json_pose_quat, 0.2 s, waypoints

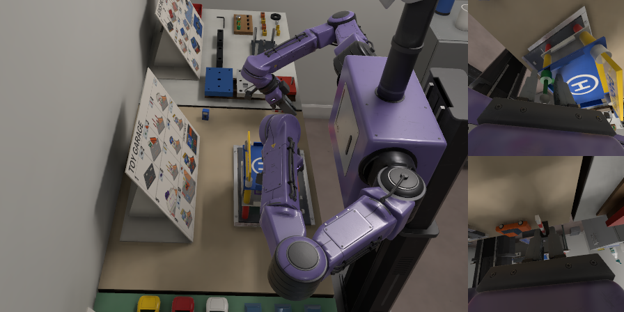R 202 -376 43, -66 2 -75, -3 -100 0, 15. L 268 61 158, -18 -19 -97, 72 -70 0, 34. Base. Camera 438 909 1058, -3 -72 -69, -100 -1 6
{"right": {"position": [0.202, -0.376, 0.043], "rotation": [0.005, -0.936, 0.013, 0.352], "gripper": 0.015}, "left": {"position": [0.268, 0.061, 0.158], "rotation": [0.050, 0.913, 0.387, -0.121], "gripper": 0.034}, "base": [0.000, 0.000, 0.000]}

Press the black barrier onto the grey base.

{"right": {"position": [0.201, -0.326, 0.063], "rotation": [0.006, -0.934, 0.020, 0.358], "gripper": 0.001}, "left": {"position": [0.268, 0.061, 0.164], "rotation": [0.051, 0.911, 0.392, -0.121]}, "base": [0.001, 0.000, 0.001]}
